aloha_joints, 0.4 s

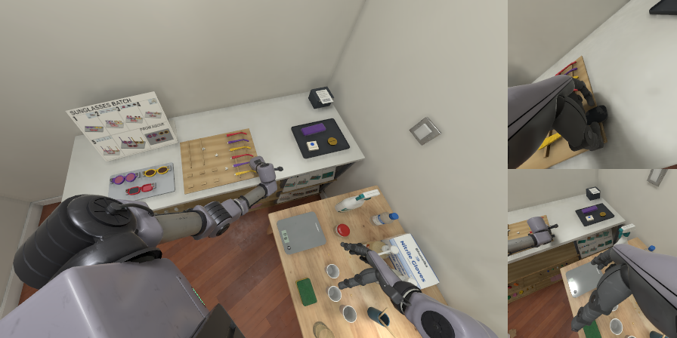R joints 9 31 117 -120 100 -158, 365 -174 1144, -43 37 -82, 90 28 -34, 96, tips 15 -12 123, 26 105 124, 5 106 125, -16 106 122, -40 102 103. L joints 18 -4 47 -48 -57 90, 520 319 830, 1 2 -100, -42 -91 -3, 19, tips 15 -23 109, 23 -70 110, 5 -44 74, -11 -40 66, -27 -37 59. Torso joints 716. Base. Head 46 65. Camera 202 43 1727, 29 30 -91, 71 -70 0
[0.309, -0.072, 0.825, -0.834, -1.001, 1.573, 0.20, 0.015, -0.023, 0.109, 0.023, -0.070, 0.110, 0.005, -0.044, 0.074, -0.011, -0.040, 0.066, -0.027, -0.037, 0.059, 0.151, 0.539, 2.048, -2.091, 1.750, -2.766, 1.00, 0.015, -0.012, 0.123, 0.026, 0.105, 0.124, 0.005, 0.106, 0.125, -0.016, 0.106, 0.122, -0.040, 0.102, 0.103, 0.716, 0.000, 0.000, 0.000, 0.794, 1.137]

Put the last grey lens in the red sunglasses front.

[0.316, -0.070, 0.794, -0.844, -0.985, 1.596, 0.16, 0.015, -0.027, 0.108, 0.022, -0.067, 0.109, 0.005, -0.044, 0.074, -0.011, -0.040, 0.066, -0.027, -0.037, 0.059, 0.151, 0.539, 2.048, -2.091, 1.750, -2.766, 1.00, 0.015, -0.012, 0.123, 0.026, 0.105, 0.124, 0.005, 0.106, 0.125, -0.016, 0.106, 0.122, -0.040, 0.102, 0.103, 0.716, 0.000, 0.000, 0.000, 0.794, 1.137]
